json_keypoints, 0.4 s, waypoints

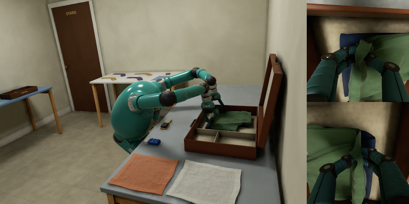R 587 -104 863, 17 0 -98, -98 4 -17, 3, tips 0 -10 145, 12 9 146, -12 10 146. L 600 93 860, 18 0 -98, 98 -6 18, 2, tips 0 13 144, 12 -6 144, -12 -6 145. Base. Camera 845 -1533 1506, -40 86 -31, 91 39 -10
{"right": {"points": [566.2, -103.5, 980.8, 598.1, -103.9, 864.5, 575.9, -103.1, 860.6], "thumb": [0.0, -9.9, 144.8], "index": [11.5, 9.2, 146.1], "middle": [-11.5, 10.2, 146.0]}, "left": {"points": [579.3, 93.6, 978.3, 611.5, 92.8, 862.2, 589.4, 94.0, 858.3], "thumb": [0.0, 13.4, 143.5], "index": [11.5, -5.8, 144.5], "middle": [-11.5, -6.4, 145.0]}, "base": [0.0, 0.0, 0.000]}

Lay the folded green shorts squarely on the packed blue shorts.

{"right": {"points": [563.0, -104.0, 975.0, 593.4, -104.2, 858.5, 573.7, -103.5, 855.1], "thumb": [0.0, 21.7, 124.1], "index": [11.5, -16.6, 131.9], "middle": [-11.5, -15.6, 132.0]}, "left": {"points": [575.3, 93.6, 972.4, 605.9, 92.8, 855.9, 586.2, 93.9, 852.5], "thumb": [0.0, -14.1, 126.5], "index": [11.5, 14.6, 133.3], "middle": [-11.5, 15.7, 132.5]}, "base": [0.0, -0.2, 0.000]}
